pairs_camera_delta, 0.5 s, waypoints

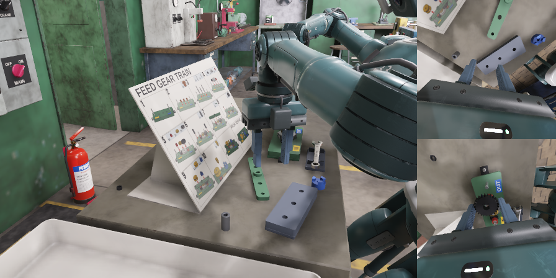R 251 -111 1016, 2 92 40, 95 10 -28, 52. L 124 38 639, 3 92 39, 99 -9 15, 46. Base. Camera 1274, -2 -92 -39

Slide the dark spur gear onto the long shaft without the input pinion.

R: position x=+2 y=+16 z=-13 rotation rx=-0.5 ry=-2.5 rz=-1.4 grip=-10 | L: position x=+0 y=+0 z=+0 rotation rx=-0.2 ry=-0.1 rz=+0.4 | base forward=+0 left=+0 turn_left=+0.0
